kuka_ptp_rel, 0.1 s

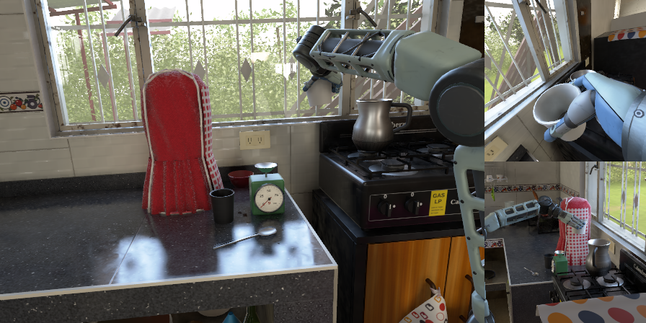R joints -19 14 -94 81 -38 60 121, 433 -631 370, 13 -78 -61, -97 -23 9, 81, tips 12 -9 104, 17 89 104, 4 79 106, -10 80 102, -23 80 90. Camera 755 333 390, -7 -97 -24, -100 8 -5

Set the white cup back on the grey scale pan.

PTP_REL {A1 -2.99, A2 1.10, A3 -1.84, A4 2.00, A5 0.36, A6 -2.45, A7 2.99}
GRIP(66.0)
